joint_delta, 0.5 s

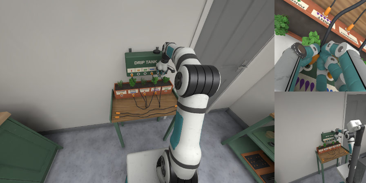R joints 12 22 77 3 66 -82, 685 -119 284, 25 0 -97, 35 93 9, 5, tips 0 -14 148, 14 -3 147, 5 4 150, -4 11 147, -21 -9 145. Torso joints 580. Base. Camera 22 175 732, 72 -10 -68, -14 -99 0

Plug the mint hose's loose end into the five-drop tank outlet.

R500502497501495500495t500511494i488502494m491490493r504489494l505504498 B500500500
